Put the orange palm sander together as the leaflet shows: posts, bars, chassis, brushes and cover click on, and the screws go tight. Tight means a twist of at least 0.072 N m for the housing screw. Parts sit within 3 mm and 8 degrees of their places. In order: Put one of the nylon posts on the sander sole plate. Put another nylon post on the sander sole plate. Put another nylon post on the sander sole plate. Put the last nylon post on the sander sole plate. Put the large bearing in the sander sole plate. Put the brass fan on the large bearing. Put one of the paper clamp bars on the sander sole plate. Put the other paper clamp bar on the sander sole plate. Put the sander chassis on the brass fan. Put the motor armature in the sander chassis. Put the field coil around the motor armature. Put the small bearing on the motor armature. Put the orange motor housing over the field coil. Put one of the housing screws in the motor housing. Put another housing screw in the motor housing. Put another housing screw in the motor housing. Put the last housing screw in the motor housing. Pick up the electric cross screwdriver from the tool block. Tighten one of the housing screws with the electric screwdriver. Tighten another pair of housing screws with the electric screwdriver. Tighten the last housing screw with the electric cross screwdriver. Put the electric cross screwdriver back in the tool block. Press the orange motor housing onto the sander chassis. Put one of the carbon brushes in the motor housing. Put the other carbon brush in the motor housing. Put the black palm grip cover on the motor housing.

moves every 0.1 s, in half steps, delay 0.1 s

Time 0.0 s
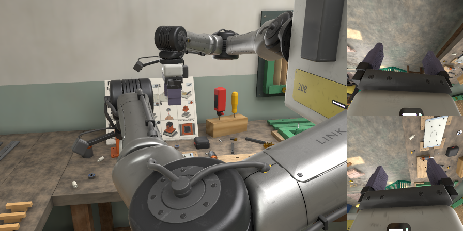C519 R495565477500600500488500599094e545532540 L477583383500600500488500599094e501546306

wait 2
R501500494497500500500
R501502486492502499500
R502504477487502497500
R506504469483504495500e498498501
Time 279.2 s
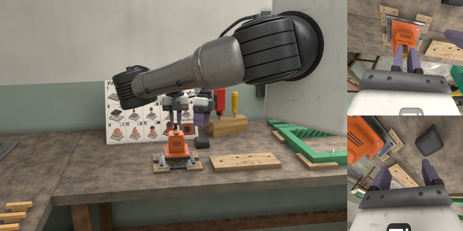C519 R523614548492597479528523593073e605546552 L496601523500600500600500509015e471547446

R506550542532440498500
R505558532526446494500
R504556517519464495500
R501544507509484498500
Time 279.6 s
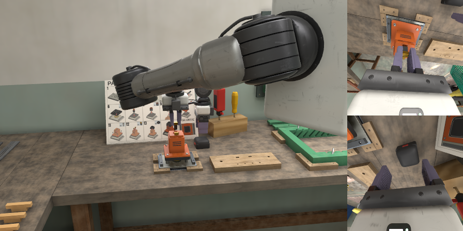C519 R524624556499600498487502599073e600549550 L496601523500600500600500509015e471547446

R500526500
hold
R500498500500500500500
hold
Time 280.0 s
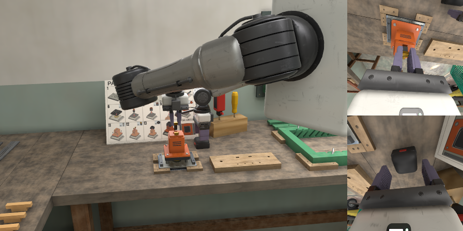C519 R524629557500600500483500599073e599551549 L496601523500600500600500509015e471547446

hold
L500502500
L500504500500502500500
L500506500
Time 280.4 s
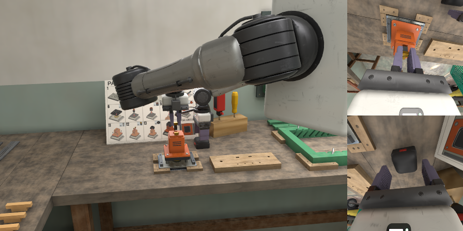C519 R524629557500600500483500599073e599551549 L496602523500600500600500509015e471547446

L500506500
L500506500
L500508500
L499510498
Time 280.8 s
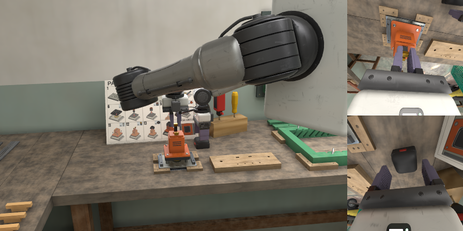C519 R524629557500600500483500599073e599550549 L496603523500600500600500508015e471548446

L499510498
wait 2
L500506497
L500504497
R500500500 L500502497
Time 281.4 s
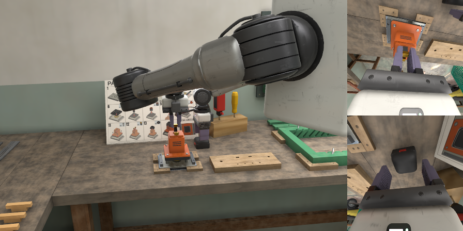C519 R524629557500600500483500599073e599551549 L496604522500600500600500508015e471548445

hold
L499502498
L499506498
hold
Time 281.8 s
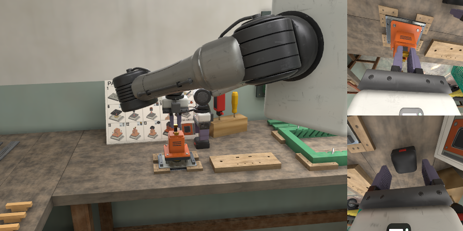C519 R524629557500600500483500599073e599551549 L496604522500600500600500508015e471549445

hold
hold
L500514500e503498503
L500526500
L500528497
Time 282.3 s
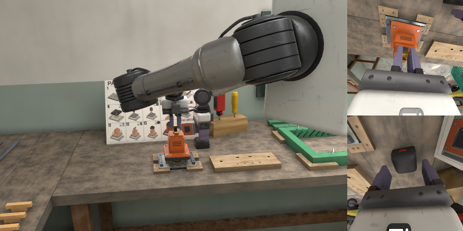C519 R524629557500600500483500599073e599550549 L496606522500600500600500508015e472549445

L501526494497500500500
L501528492
L501534489
L501536489
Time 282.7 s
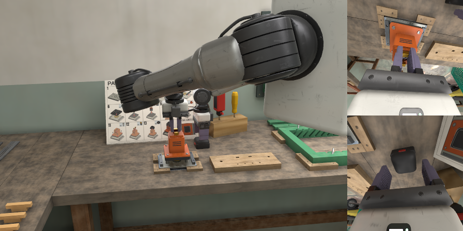C519 R524629557500600500483500599073e599550549 L496608522500600499600500508015e472550445

L501530489
L501516492
L499504496500500500500
L500502497
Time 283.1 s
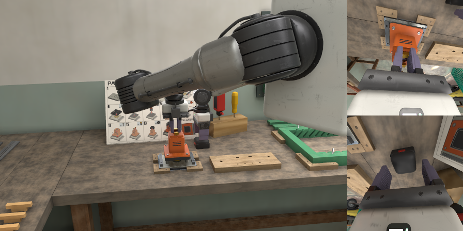C519 R524629557500600500483500599073e599551549 L496609522500600499600500508015e472550445

hold
L500500497
hold
L500500497498500501510
L500500497498500501508
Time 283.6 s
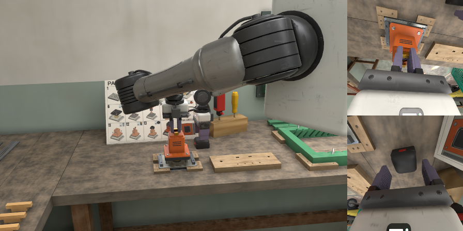C519 R524629557500600500483500599073e599550549 L496609522500600500600500508015e472550445

hold
hold
hold
hold
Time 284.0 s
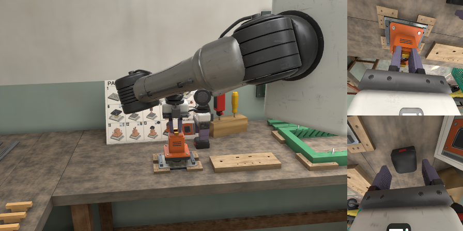C519 R524629557500600500483500599073e599550549 L496609522500600499600500508023e472550445

hold
hold
L500500503
hold
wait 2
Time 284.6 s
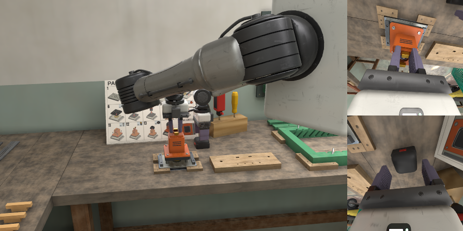C519 R524629557500600500483500599073e599550549 L496609522500600499600500508023e472550446

hold
R500522500
R500542500
R500548497e486520489
R499540498
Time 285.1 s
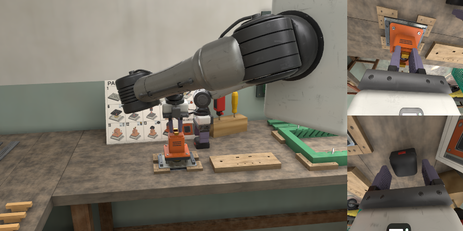C519 R524635557500600500483500599073e597554547 L496609522500600499600500508023e472550446

R500524503
R500512500500500500460
R502504499500500500460
R500502500500500500460
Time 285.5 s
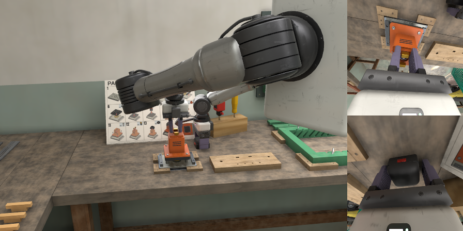C519 R524639557500600500483500599073e596556546 L496609522500600499600500508023e472550446

R500500500
R499500498500500500460
R500500500500500500460
R500500500500500500490
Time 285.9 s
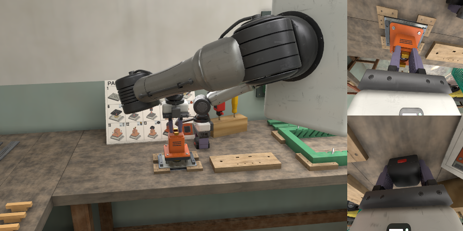C519 R524639557500600500483500599059e596556546 L496609522500600499600500508023e472550446

R500500500500500500490
R500496500500500500490 L500496500
R500478500500498500500 L500472500
R499452498500492500500 L494444499
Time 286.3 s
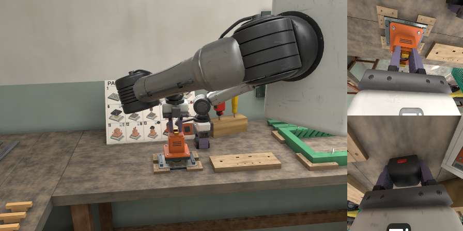C519 R524638556500600500483500598058e597555547 L496607522500600499600500508023e472549446

R491422489500474500500 L472418500
R480402475500456500500 L442408495e465446482
R467404460500440500500 L409420489e459446472
R460414448500432500500 L383442487e461456465
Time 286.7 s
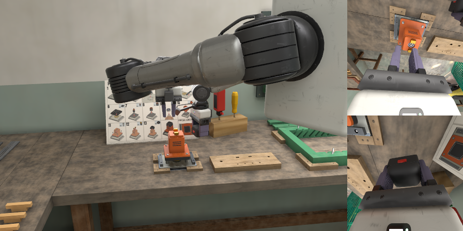C519 R520619552500600500454500589058e597545551 L485589521499600500600501508023e465539442

R457428437500430500500 L374460484
R454438434500430500500e455462495 L381464486502500499500
R451448434500430500500 L409472489
R449454431500430500500 L440476492
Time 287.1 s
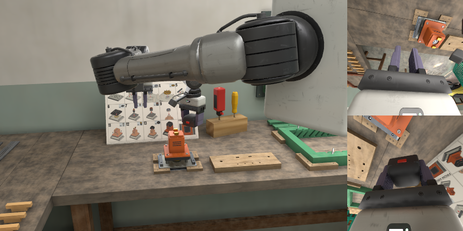C519 R511605538500600500415500553058e589537550 L460581518500600500600500508023e459533436

R448464426500430500500 L472488497
R445472426500432500500
R450490432500440500500
R460508445500450500500
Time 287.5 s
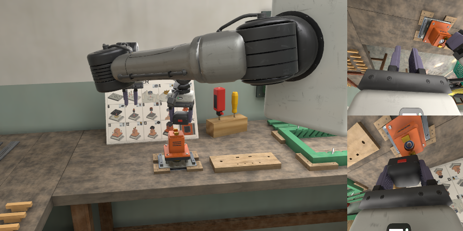C519 R499599522500600500400500506058e576535544 L456579518500600500600500508023e459532436

R479522468500468500500
R494526489500486500500e487508490
R500520500
R500510503
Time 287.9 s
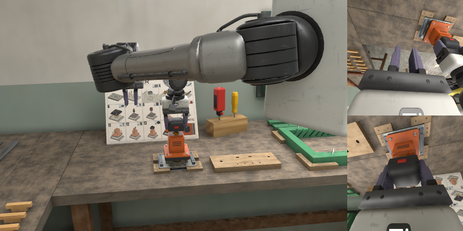C519 R497604518500600500400500491058e572537541 L457579518500600500600500508023e459532436

hold
R500502500
R500500500
hold
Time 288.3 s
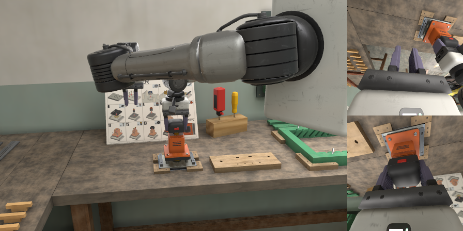C519 R497604518500600500400500491058e572537541 L457579518500600500600500508023e459532436

R500500500
R497508497503500495500
R498516494507502489500
R498516494506502492500
R501512502
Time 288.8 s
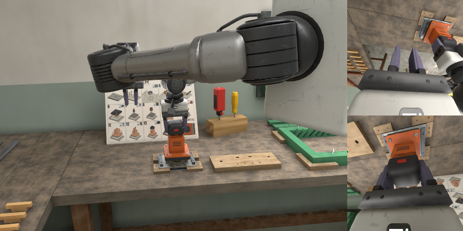C519 R496607517505600504400505492058e569538539 L456579518500600500600500508023e459532436

R507508505
R506504508
R508504506498500501500
R505504503495500504500
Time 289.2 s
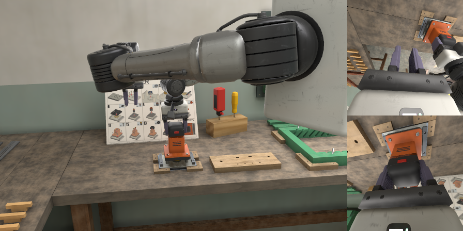C519 R497608518505600504400505492058e570538539 L457579518500600500600500508023e459532436

R504504502494500505500
R501506502493500503500
R500506500
R499508498
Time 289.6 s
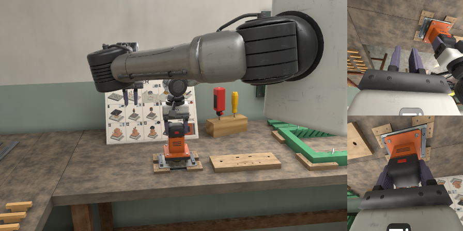C519 R497609518501600499400501492058e572540540 L457579518500600500600500508023e459532436

R500512497
R503520497
R506526495499500498500
R509532495
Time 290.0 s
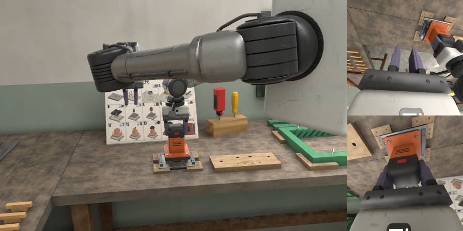C519 R497609518501600499400501492058e572540540 L457579518500600500600500508023e459532436

R507532497 L500500497
R507530497
R505520496
R502510499497500500500
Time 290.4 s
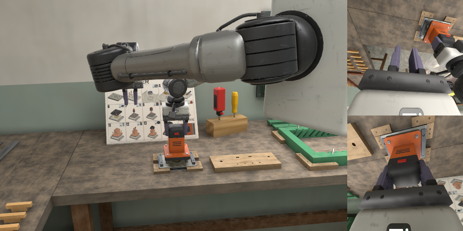C519 R497609518501600500400501492058e572541540 L456579518500600500600500508023e459532436

R500508497
hold
hold
R500508497497500500510
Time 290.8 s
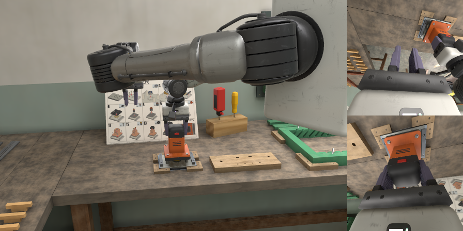C519 R497609518501600500400501492058e572541540 L457579518500600500600500508023e459532436

hold
hold
hold
hold
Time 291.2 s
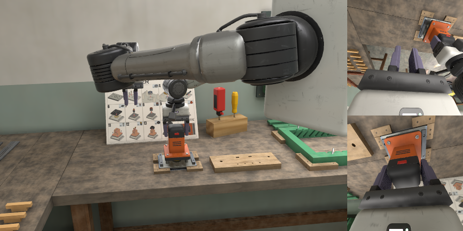C519 R497611518501600499400501492068e572541540 L457579517500600500600500508023e459532436

hold
R501486502
R500462500
R500436500e503458513
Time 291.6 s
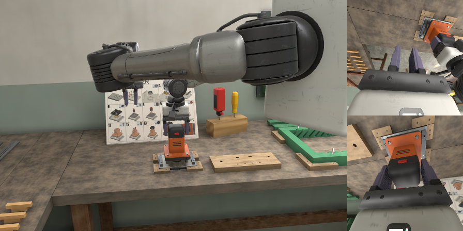C519 R497607518501600498400501492068e572539540 L457579517500600500600500508023e459532436

R501420502
R518414500
R547412498
R560424498
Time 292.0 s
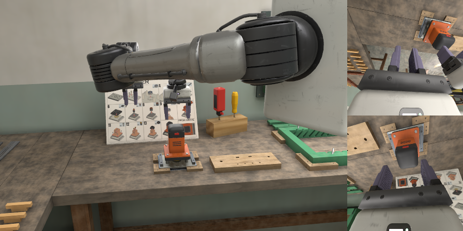C519 R501588517501600499400500492068e577529546 L456579517500600500600500508023e459532436

R553444498
R533468496
hold
hold
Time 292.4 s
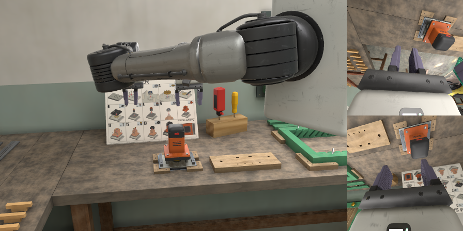C519 R509580517501600499400501492068e584524550 L457579517500600500600500508023e459532436

R500500500
hold
hold
hold
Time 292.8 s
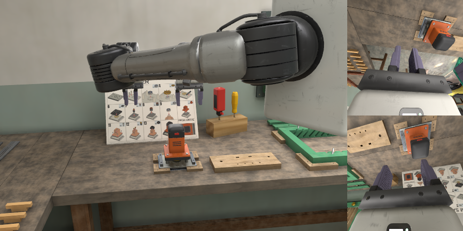C519 R509580517501600498400501492068e584524550 L457579517500600500600500508023e459532436

hold
hold
hold
hold
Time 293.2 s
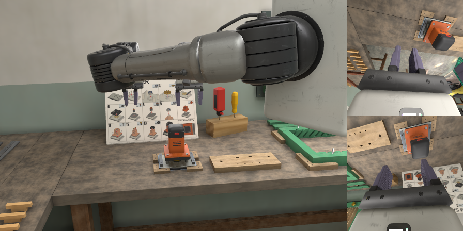C519 R509580517501600498400501492068e584524550 L457579517500600500600500508023e459532436

done
